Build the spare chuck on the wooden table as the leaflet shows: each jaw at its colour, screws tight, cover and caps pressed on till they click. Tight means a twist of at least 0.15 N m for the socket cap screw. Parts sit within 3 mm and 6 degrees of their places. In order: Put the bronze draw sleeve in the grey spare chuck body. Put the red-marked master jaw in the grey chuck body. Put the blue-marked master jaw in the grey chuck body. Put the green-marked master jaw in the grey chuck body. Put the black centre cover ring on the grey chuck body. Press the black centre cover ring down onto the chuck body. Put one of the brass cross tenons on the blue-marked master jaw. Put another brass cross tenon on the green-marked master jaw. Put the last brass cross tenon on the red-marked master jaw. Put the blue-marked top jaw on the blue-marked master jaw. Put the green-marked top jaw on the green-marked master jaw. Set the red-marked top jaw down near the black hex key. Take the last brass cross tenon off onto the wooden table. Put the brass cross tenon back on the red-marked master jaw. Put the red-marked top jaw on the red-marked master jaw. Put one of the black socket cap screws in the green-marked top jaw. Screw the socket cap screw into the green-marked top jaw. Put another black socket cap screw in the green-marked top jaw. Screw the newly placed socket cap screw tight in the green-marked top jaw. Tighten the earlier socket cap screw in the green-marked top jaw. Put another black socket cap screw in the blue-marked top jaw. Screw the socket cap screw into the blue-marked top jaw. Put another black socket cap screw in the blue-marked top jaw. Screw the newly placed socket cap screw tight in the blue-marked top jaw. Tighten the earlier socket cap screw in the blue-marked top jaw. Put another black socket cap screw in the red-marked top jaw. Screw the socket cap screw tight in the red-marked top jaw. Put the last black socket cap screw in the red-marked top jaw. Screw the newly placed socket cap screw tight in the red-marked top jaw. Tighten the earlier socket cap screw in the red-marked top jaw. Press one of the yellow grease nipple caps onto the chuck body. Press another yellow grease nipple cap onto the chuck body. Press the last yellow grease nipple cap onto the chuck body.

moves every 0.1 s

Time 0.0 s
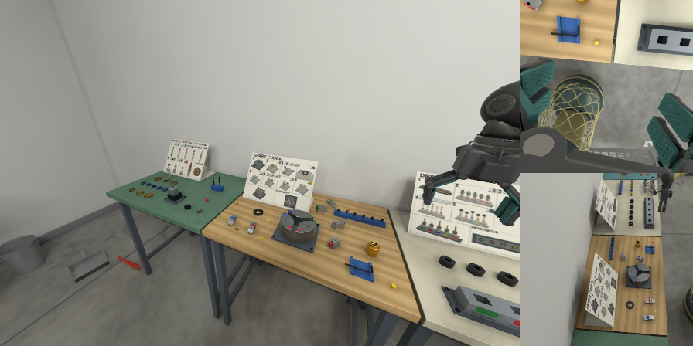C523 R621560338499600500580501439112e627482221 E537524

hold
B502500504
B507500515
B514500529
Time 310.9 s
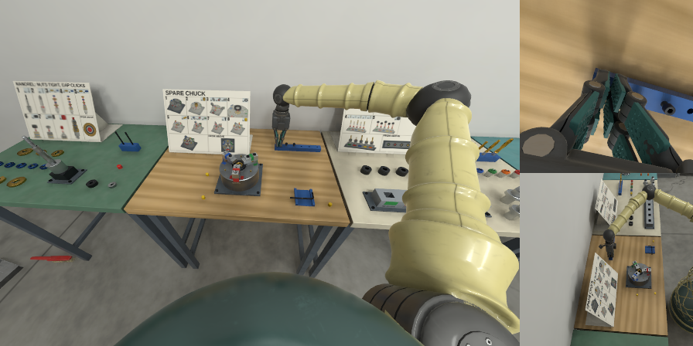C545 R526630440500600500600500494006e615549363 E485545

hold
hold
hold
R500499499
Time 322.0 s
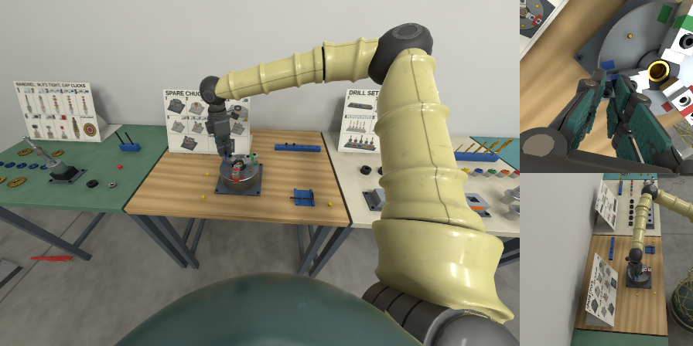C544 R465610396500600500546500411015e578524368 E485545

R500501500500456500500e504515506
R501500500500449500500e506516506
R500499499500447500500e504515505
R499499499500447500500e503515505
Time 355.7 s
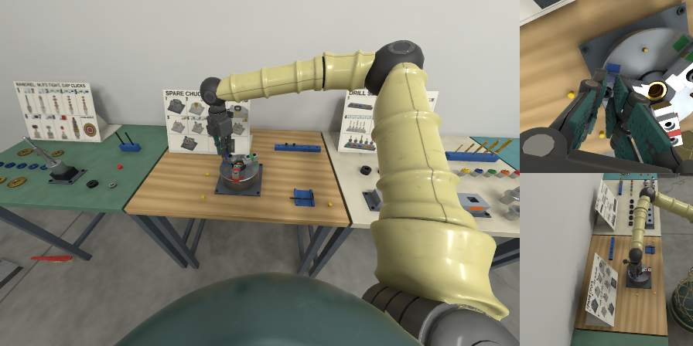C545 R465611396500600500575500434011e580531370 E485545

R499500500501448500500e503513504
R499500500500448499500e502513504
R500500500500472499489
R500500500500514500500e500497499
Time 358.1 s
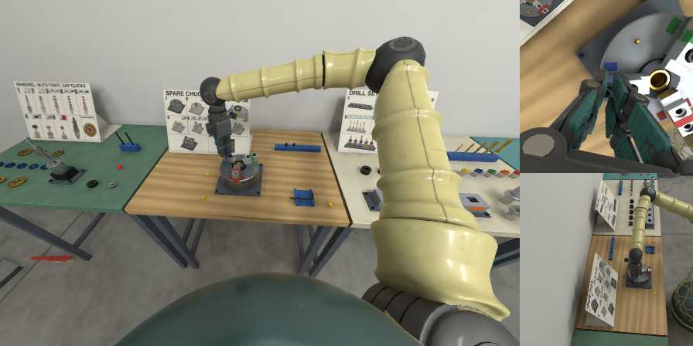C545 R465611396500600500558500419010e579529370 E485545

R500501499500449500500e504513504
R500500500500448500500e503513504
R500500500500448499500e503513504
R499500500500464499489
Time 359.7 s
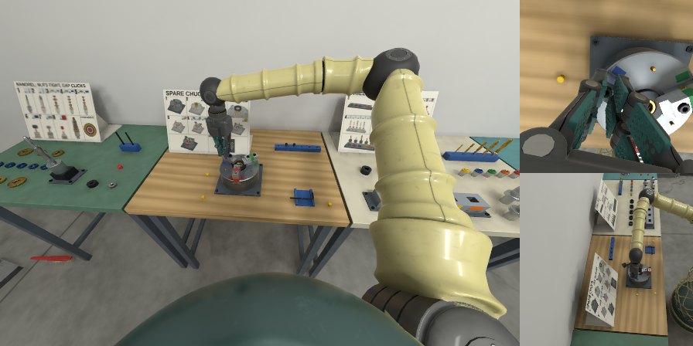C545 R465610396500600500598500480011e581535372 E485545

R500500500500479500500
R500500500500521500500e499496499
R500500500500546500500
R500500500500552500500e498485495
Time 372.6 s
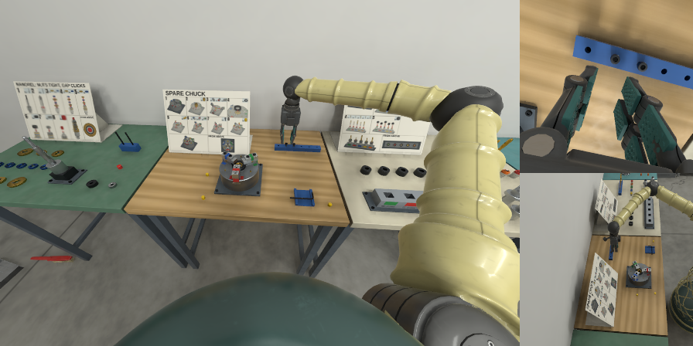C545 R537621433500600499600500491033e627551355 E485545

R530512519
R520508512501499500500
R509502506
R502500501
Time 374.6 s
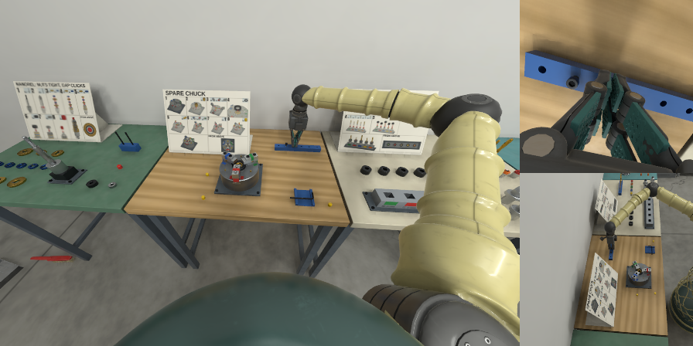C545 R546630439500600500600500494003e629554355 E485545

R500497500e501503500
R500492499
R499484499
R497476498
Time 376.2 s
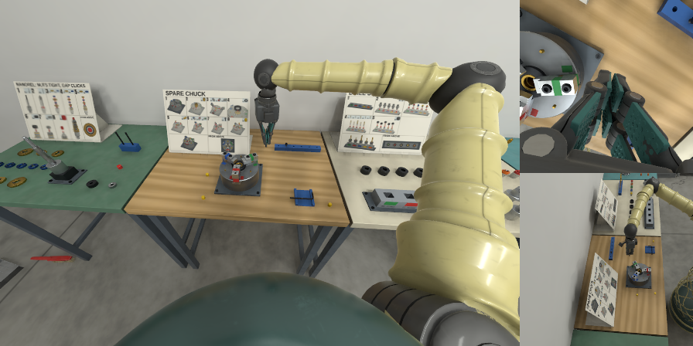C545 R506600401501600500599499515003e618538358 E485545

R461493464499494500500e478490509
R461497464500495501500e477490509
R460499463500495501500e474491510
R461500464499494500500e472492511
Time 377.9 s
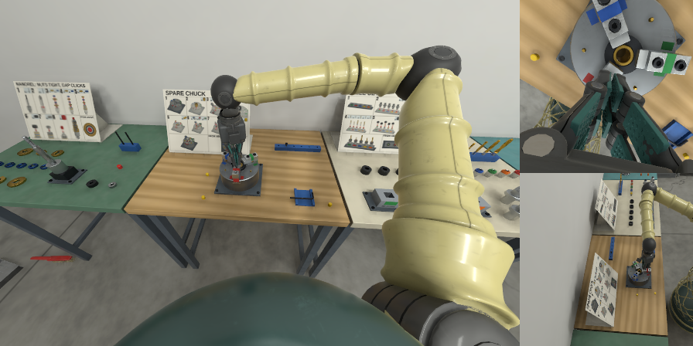C545 R479604375500600500596500528003e598533366 E485545

R500504500
R500505499
R499505499
R499504500
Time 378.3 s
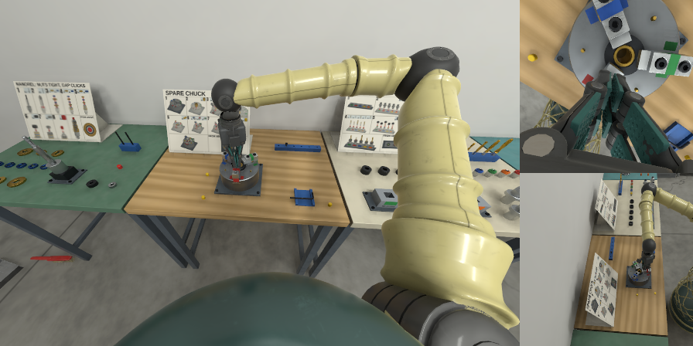C545 R479606375500600500596500528003e597533366 E485545

R500503500
R500504499
R500504499
R499504499
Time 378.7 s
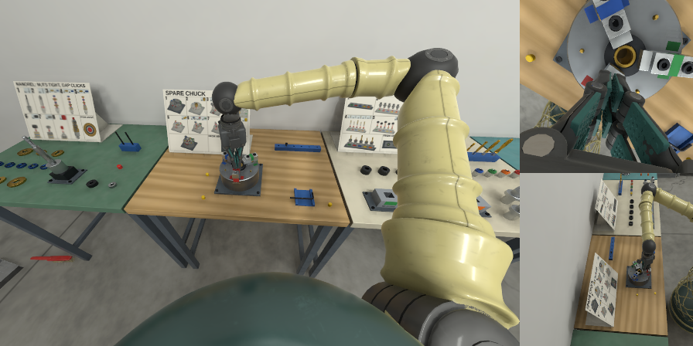C545 R479607375500600500596500528003e597534366 E485545

R499504500
R500505500
R500505500e502506502
R500504499
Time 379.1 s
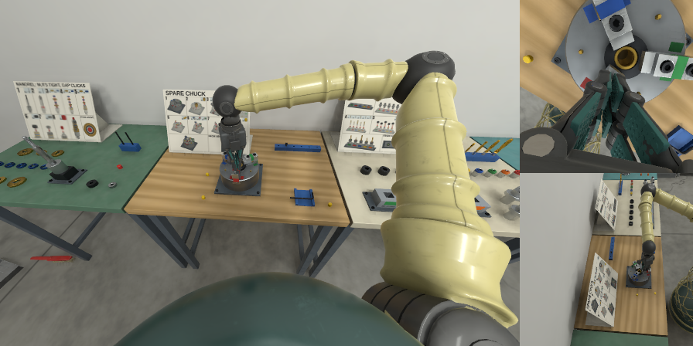C545 R479610375500600500596500528003e597535367 E485545

R500503499
R500500499
hold
hold
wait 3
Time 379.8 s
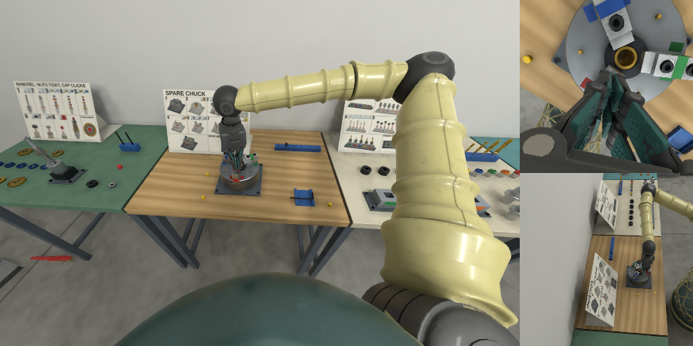C545 R479610375500600500596500528003e597536367 E485545

R499500500500522500500
R499501500500544500500e497488497
R499501500500551500500e497487496
R499501500500548500510e497490497
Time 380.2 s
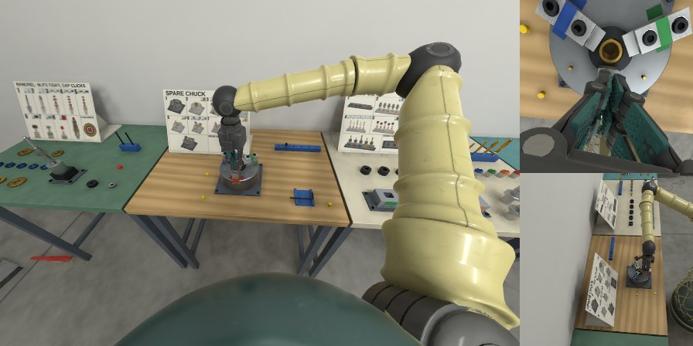C545 R479610375500600500595500468003e596531366 E485545

R500501500500517500505
R500502500500475500500e502507502
R500500500500453500500e503513504
R500499500500448500500
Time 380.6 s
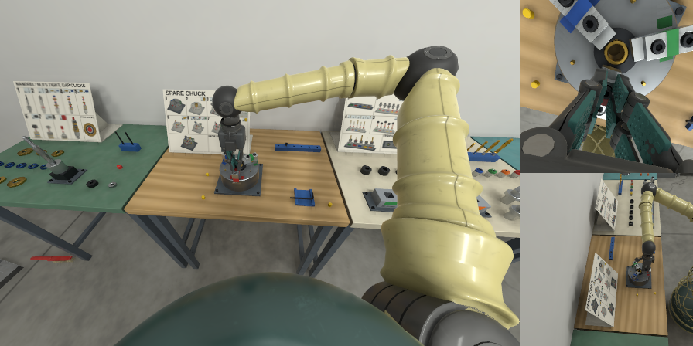C545 R479610375500600500600500504011e597533366 E485545

R499500500500448500500e502513504
R499500500500448500500e503514504
R500500500500448500500e501514504
R500500500500448500500
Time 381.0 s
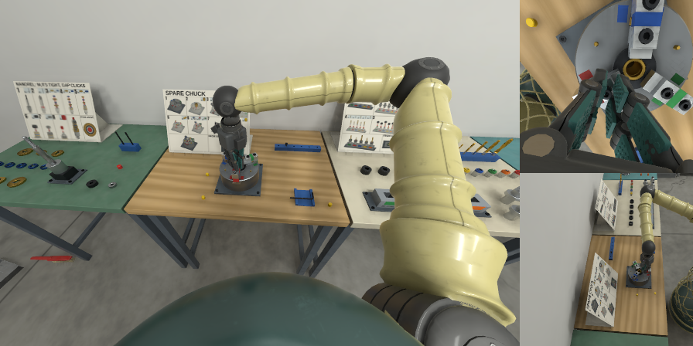C545 R479610375500600500568500574011e598538368 E485545

R500500500501448500500e501511503
R499500500501448500500e502512503
R500500499500448499500e501511503
R500500499500448499500e500511503
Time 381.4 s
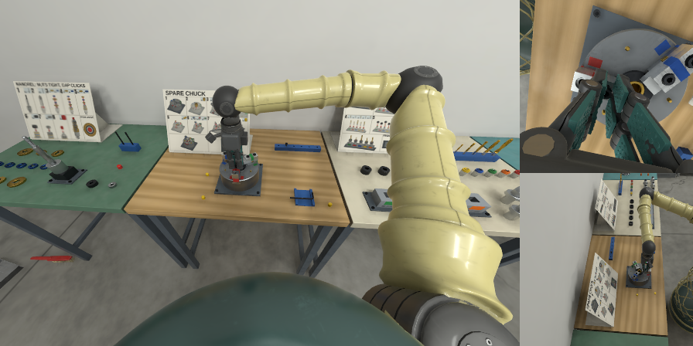C545 R479610375500600500505500600011e598543369 E485545

R499500500500461500489
R499500500500500500500e500500500
R500500500500536500500e501493498
R499500500500550500500e499490498
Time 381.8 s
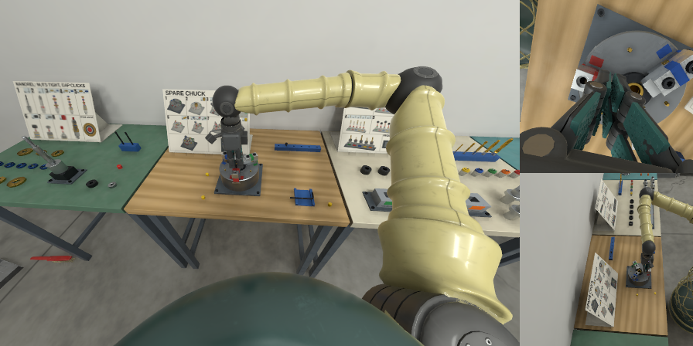C545 R479610375500600500508500600003e598543369 E485545

R499500500500552500500e498490498
R500500500500552500500
R500500500500553500500e498489497
R499500500500552500500
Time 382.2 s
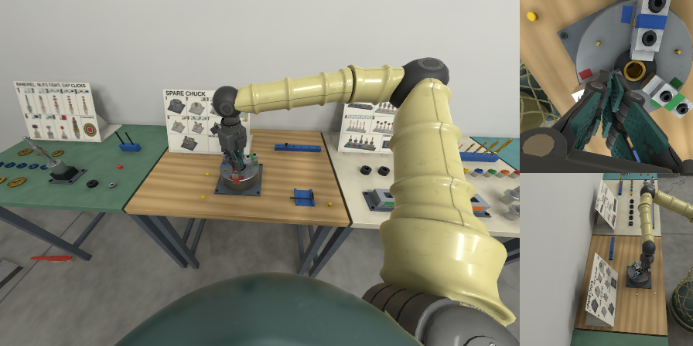C545 R479610375500600500577500564003e598539368 E485545

R499500500500552500500e498489497
R499500499500552500500e499490497
R499500499500552500500e499490497
R500500499500552501500
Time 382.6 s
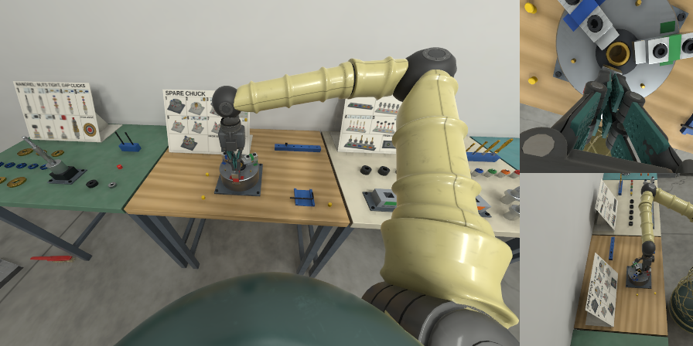C545 R479610375500600500600500490003e596534367 E485545

R500500499500551501510e498486495
R500500500500525500505
R499500500500482500500e500506502
R500501500500456500500e502513504
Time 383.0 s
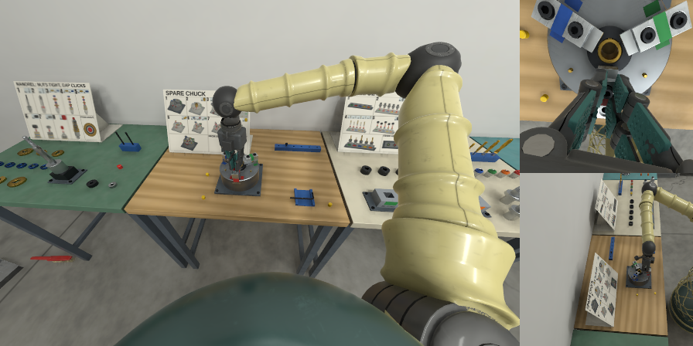C545 R479610375500600500596500471011e596531366 E485545

R500500500500449500500e503514504
R500499500500447500500e502513504
R499500500500447500500e501513504
R499500500500448499500e501512504
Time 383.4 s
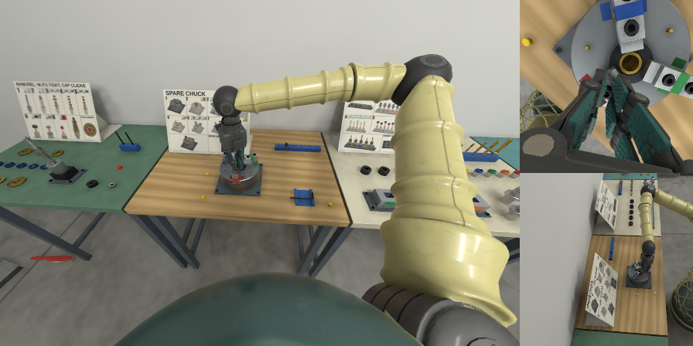C545 R479610375500600499583500556011e598537367 E485545

R500500499501448500500e502512503
R500499500501448500500e502511503
R500500500500448500500e501511503
R499501500500448499500e500510503
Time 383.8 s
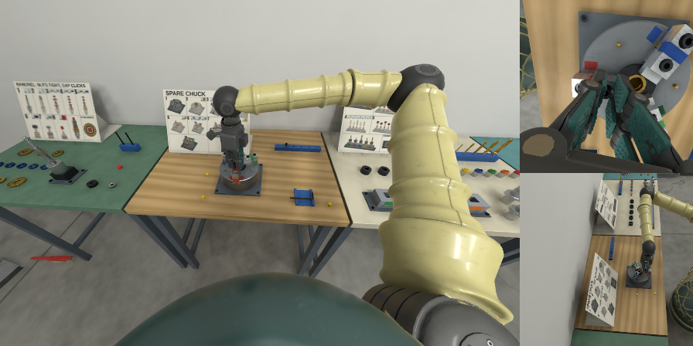C545 R479610375500600500519500598011e598542369 E485545

R500500500500448499500e500511503
R500499500500455500489
R500500500500492500500e502501500
R500501499500531500500e499495499
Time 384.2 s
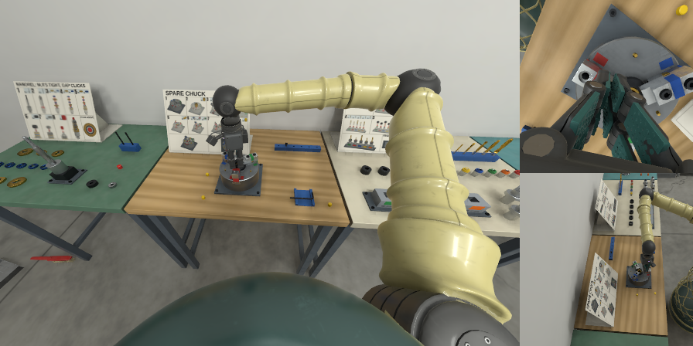C545 R479610375500600500485500599004e598545370 E485545

R499501499500549500500e499491498
R499501499500553500500e499491498
R499501499500553500500
R499501500500553500500e499488497
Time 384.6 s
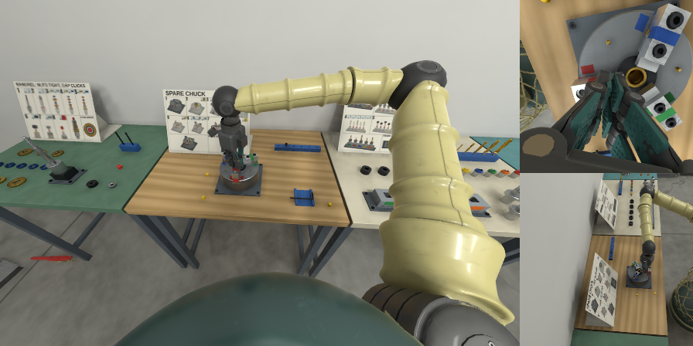C545 R479610375500600500551500586003e598540368 E485545

R499501500500553500500e499490497
R500501500500552501500e498491497
R500501499500552501500
R499501499500552500500e499486496
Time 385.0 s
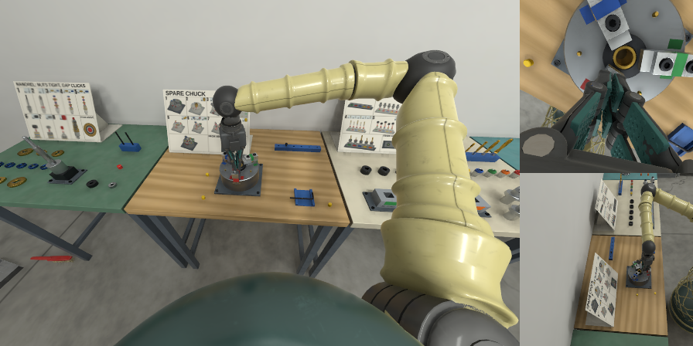C545 R479610375500600500599500514003e597535367 E485545

R499501499500552500500e497489497
R499501500500552500500e496489497
R500501500500542500500
R500501500500522500500
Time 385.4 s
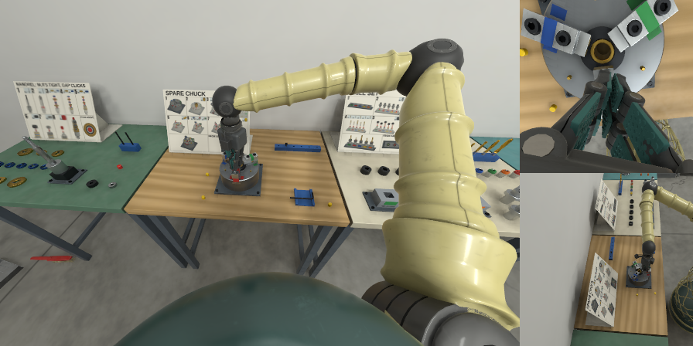C545 R479610375500600500586500450003e596530365 E485545

hold
hold
R500500500500500500500
hold
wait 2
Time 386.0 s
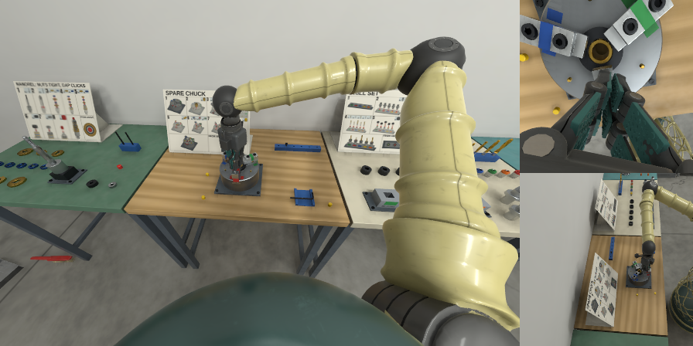C545 R479610375500600500585500447003e596529365 E485545

R500500500500479500510e501506502
R500501500500459500505e502512504
R500501500500451500500e502513504
R499501500500449500500e502513504
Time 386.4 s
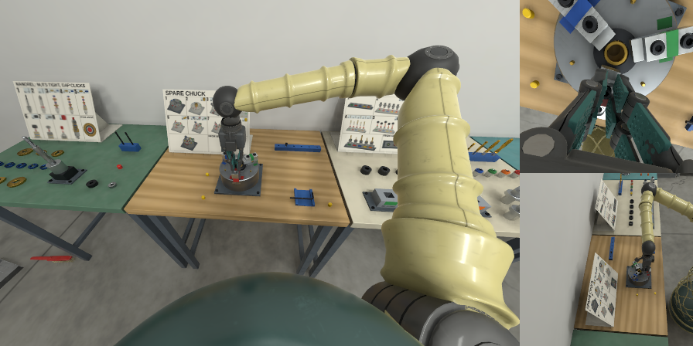C545 R479610375500600500600500504011e597533366 E485545

R499500500500448500500e502513504
R499500500500448500500e502512504
R500500500501448499500e501512504
R500500499501448500500
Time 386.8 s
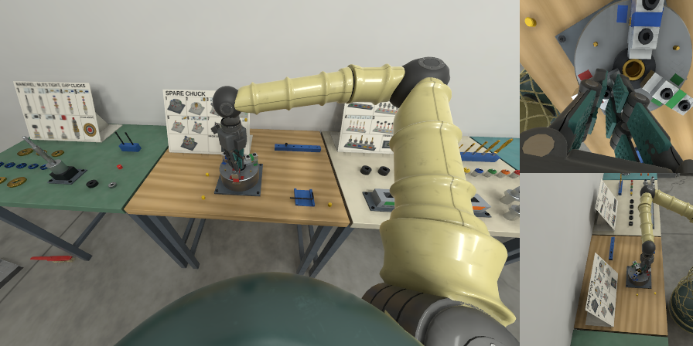C545 R479610375500600500567500574011e598538368 E485545

R500500499500448500500e501512503
R500499500500449499500e501513504
R500500500500448499500
R499500500500448500500e501509502
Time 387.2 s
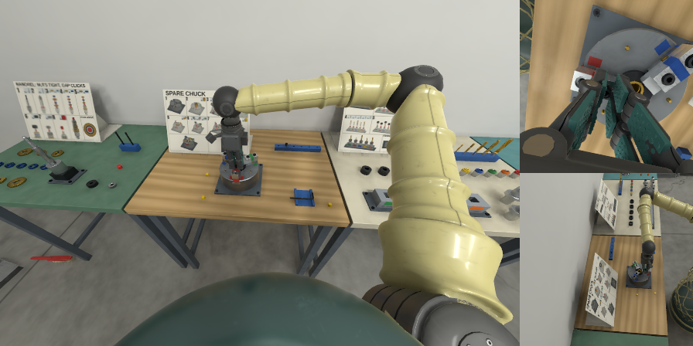C545 R479610375500600500495500600011e598543369 E485545

R499500499500461500489
R500500500500501500500e501501500
R500500500500536500500e500495499
R500500500500550500500e499491498
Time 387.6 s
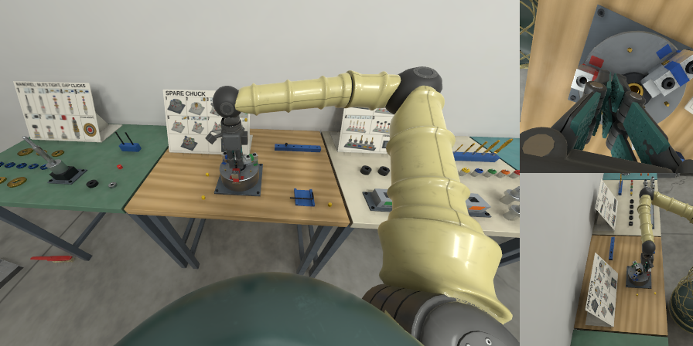C545 R479610375500600500498500600003e598544369 E485545

R500500500500552500500e499489497
R500501500500553500500e498489497
R500501500500553500500e498489497
R500501500500552500500e498489497
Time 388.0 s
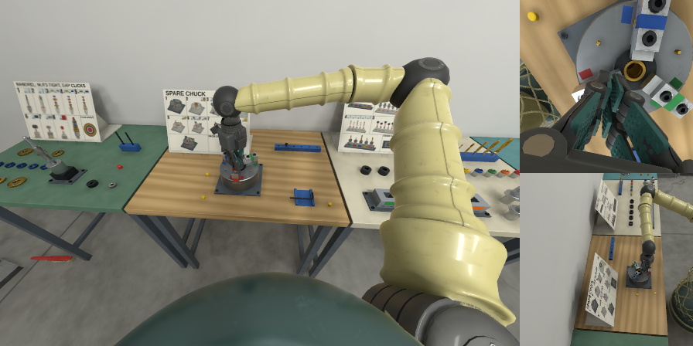C545 R479610375500600500577500564003e598539368 E485545

R499501500500552500500e498489497
R500501500500552500500e497489497
R500501500500552500500
R500501500500552500500e498487496
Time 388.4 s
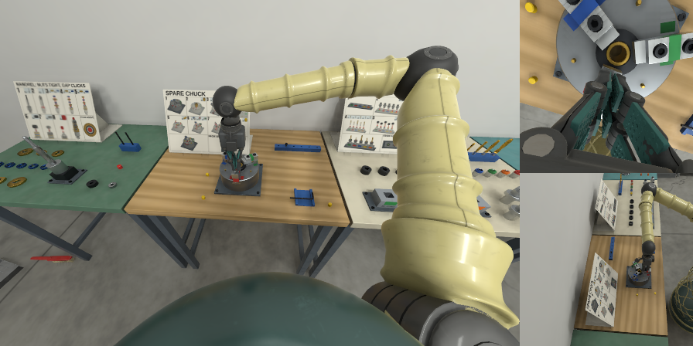C545 R479610375500600500600500490003e597533366 E485545

R500501500500552500510e498489496
R500501500500524500505
R500501500500482500500e501506502
R499500500500456500500e503512504
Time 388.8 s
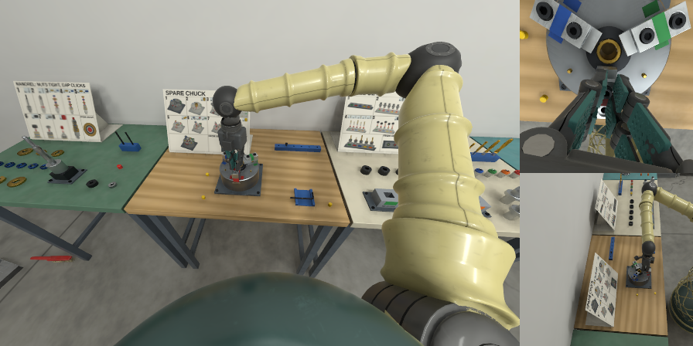C545 R479610375500600500598500480011e596531366 E485545

R500500500500448500500e503513504
R500499500501448500500e502513504
R499499499501448500500e502513504
R499500499500448500500
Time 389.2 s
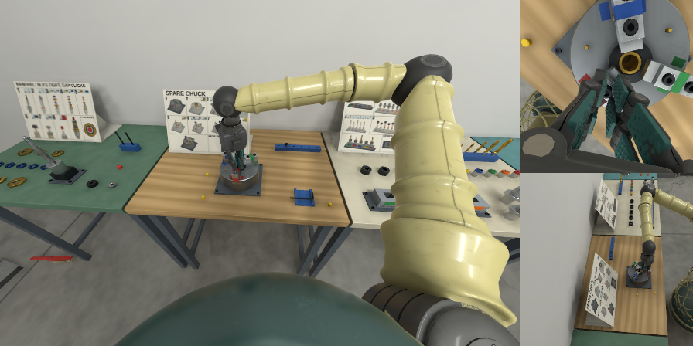C545 R479610375500600500583500555011e598537367 E485545

R499500500500448499500e501513504
R500500500500447499500
R500501500500448500500e501512503
R500500500500448500500e501512503
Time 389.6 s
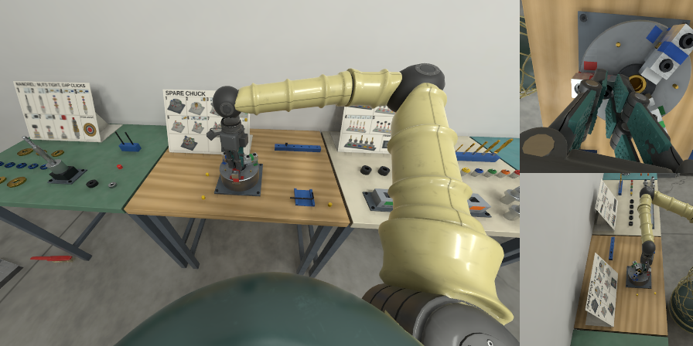C545 R479610375500600500519500598011e598542369 E485545

R500500499500448500500
R500500500500455500489e500509502
R499499500500491500500
R499500500500531500500e499494499
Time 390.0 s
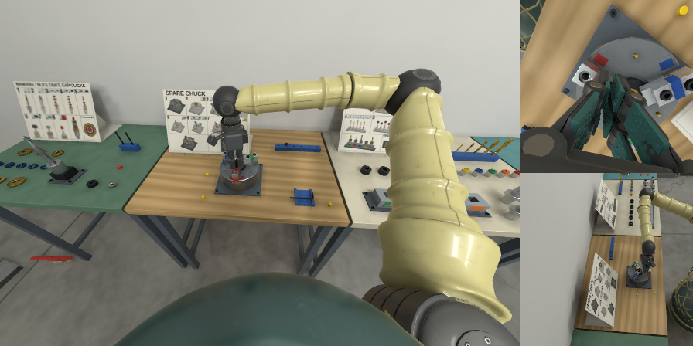C545 R479610375500600500485500599004e598545369 E485545

R500500500500550500500e499492498
R500500500500552500500
R500500500500552500500e498489497
R499500500500553500500
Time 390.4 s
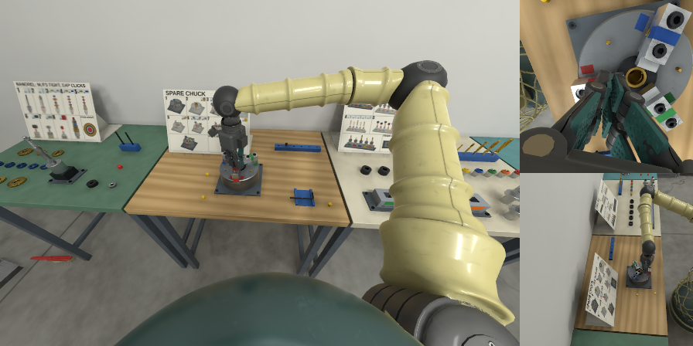C545 R479610375500600500560500580003e598540368 E485545

R499500499500552500500e498488497
R499500499500552500500e499491498
R500500500500552500500
R500500500500552500500e498488496
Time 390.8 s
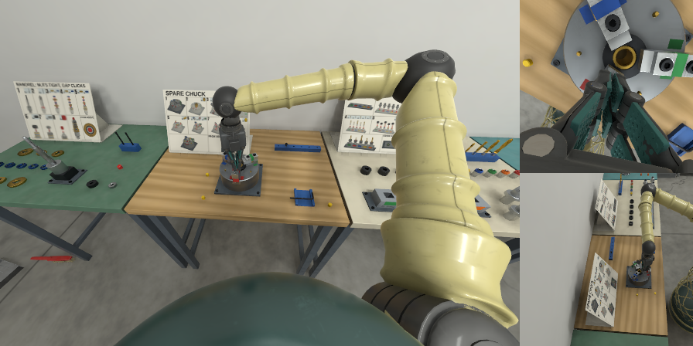C545 R479610375500600500599500514003e597535367 E485545

R500500500500552500500
R499500500500552501500e498488496
R499500500500532500510
R499501500500491500505e502503501
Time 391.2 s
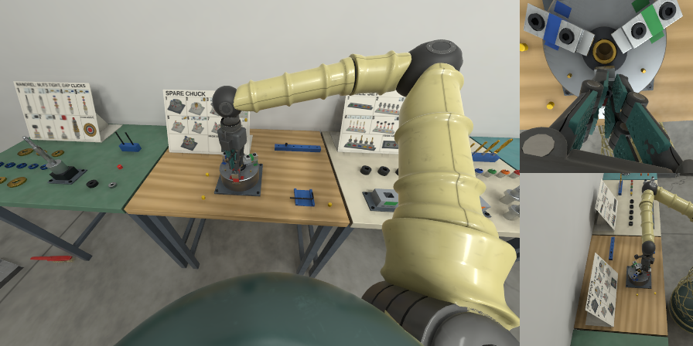C545 R479610375500600500592500461016e596530366 E485545

R500501500500460500500e504511503
R501500500500449500500e504515504
R500500500500448500500e503514504
R499500499500447500500e502513504
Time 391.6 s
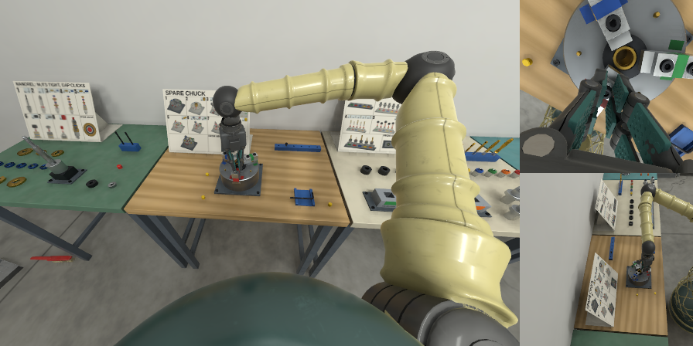C545 R479610375500600500597500525011e597535367 E485545

R499500499501447500500e501512504
R499500500501448500500e500513504
R500500500500449499500
R500500500500448499500e501511503
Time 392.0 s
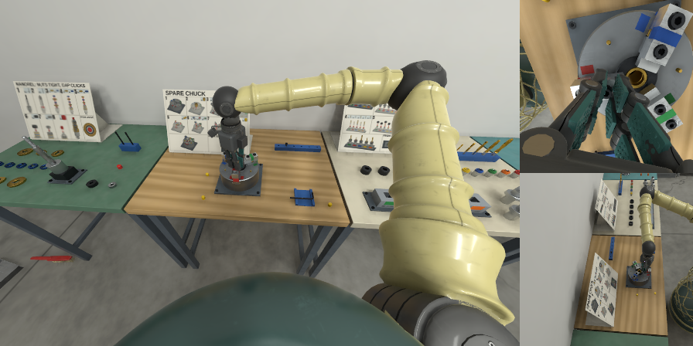C545 R479610375500600500542500591011e598540368 E485545

R499500499500448500500
R500500499500448500500e502513503
R500500500500451500489
R500500500500483500500
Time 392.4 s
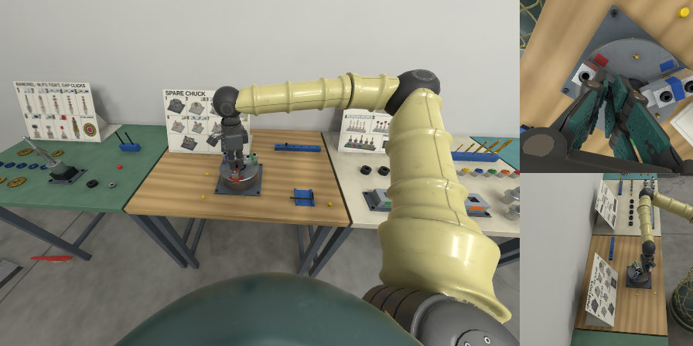C545 R479610375500600500472500596005e598545369 E485545

R500500500500525500500e499496499
R499500500500547500500
R499500500500552500500e499491498
R500500500500552500500
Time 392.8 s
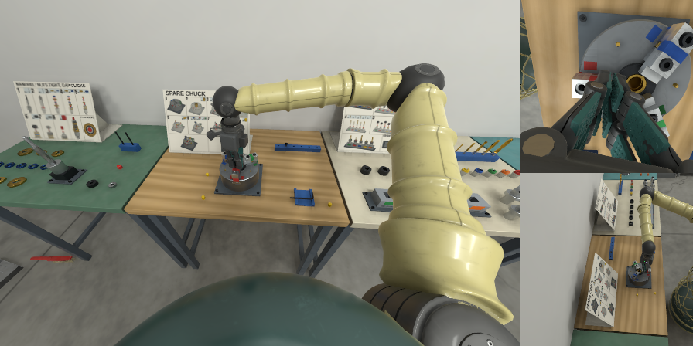C545 R479610375500600500539500592003e598542369 E485545

R500500500500552500500e499490497
R500500499500552500500
R500500499500552500500e498489497
R499500499500552500500e498490498
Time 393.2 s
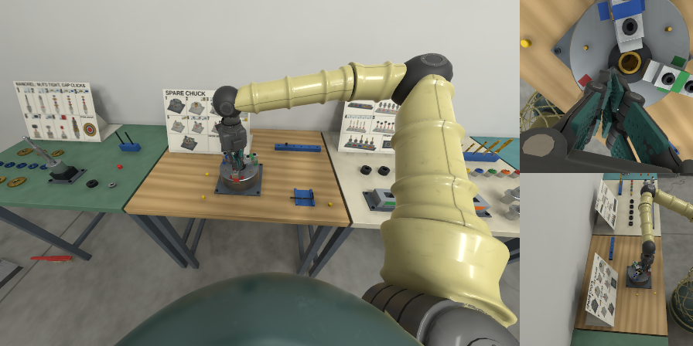C545 R479610375500600500593500537003e597537367 E485545

R499500500500552500500e498489497
R499500500500552500500e499487496
R500500500500552500500e498487496
R500500500500546500500
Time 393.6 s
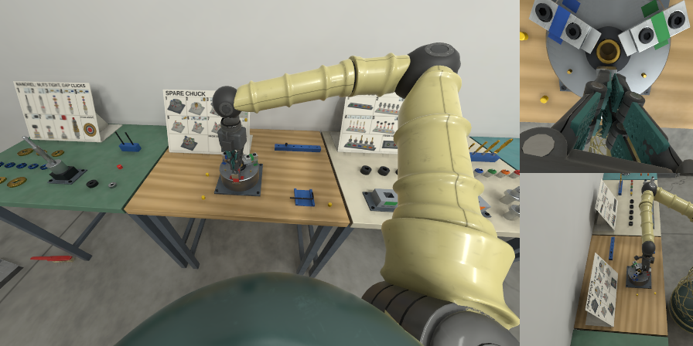C545 R479610375500600500592500461003e596532366 E485545

R500500500500526500500e499494498
R500500500501508500500
hold
R500500500500500500500
